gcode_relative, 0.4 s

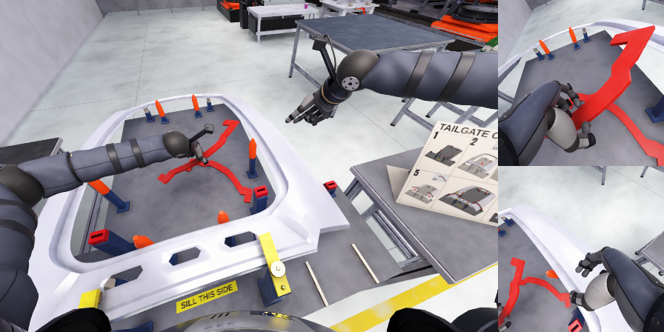R 599 -134 404, 8 65 -75, 72 -56 -41, 34, tips 15 24 124, 24 73 126, 6 72 125, -10 40 66, -21 39 59. L 612 181 212, 10 -28 -95, -90 -43 3, 19, tips 22 -23 107, 19 -68 109, 7 -45 63, -10 -43 56, -22 -41 51. Base. Head 0 50. Camera 128 0 739, 64 0 -77, 0 -100 0

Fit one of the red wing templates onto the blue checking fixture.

T1 G91 G1 X16.8 Y52.9 Z0.8 A10.5 B18.0 C-13.8 S32.3
T1 M100 (thumb) -0.1 2.0 -0.2
T1 M100 (index) 0.0 -1.9 -0.6
T1 M100 (middle) 0.0 -1.5 0.6
T2 G91 G1 X0.4 Y-67.8 Z56.7 A-7.7 B4.5 C15.7 S3.4
